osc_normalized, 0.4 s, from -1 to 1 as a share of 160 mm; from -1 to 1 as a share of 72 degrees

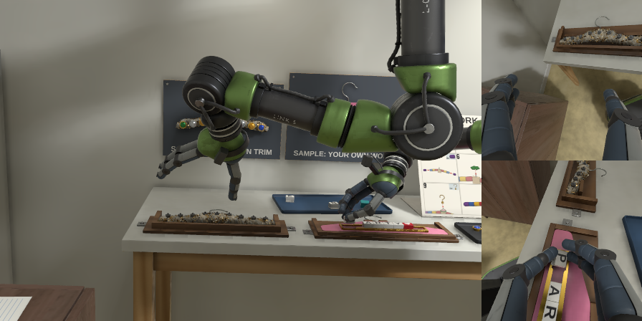R 354 -55 52, 38 63 -68, 90 -42 12, 9, tips 0 -14 145, 12 9 145, -12 14 147. L 415 339 169, 65 -2 -76, -45 -82 -36, 126, tips 0 75 145, 12 -74 147, -12 -74 147. Base. Camera -402 922 422, 75 -63 -20, -64 -77 4

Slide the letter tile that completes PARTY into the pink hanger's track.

[-0.003, -0.002, -0.039, 0.000, 0.001, 0.014, 1.00, 0.000, 0.000, 0.000, 0.000, 0.000, 0.000, 0.000, 0.000, 0.000, 0.000, 0.000, 0.000, 0.000, 0.000, 0.000, -1.00, 0.000, 0.000, 0.000, 0.000, 0.000, 0.000, 0.000, 0.000, 0.000, 0.000, 0.000, 0.000]
